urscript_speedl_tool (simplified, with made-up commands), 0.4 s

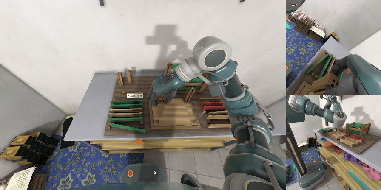R 65 321 223, -1 100 2, -100 -1 -6, 23, tips 16 28 124, 23 66 125, 6 66 125, -10 42 56, -22 42 51. Base. Camera 1367, -2 77 63, 100 2 0

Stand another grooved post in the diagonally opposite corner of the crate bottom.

speedl(in_tool([0.003, -0.001, 0.142, 0.00, 0.00, 0.00]), a=5)
rq_move(231)
set_thumb([-0.005, -0.002, -0.001])
set_index([0.000, 0.000, 0.000])
set_middle([0.000, 0.000, 0.000])
set_ring([0.001, 0.004, -0.002])
set_little([0.000, 0.000, 0.000])
set_base([0.000, 0.000, 0.000])
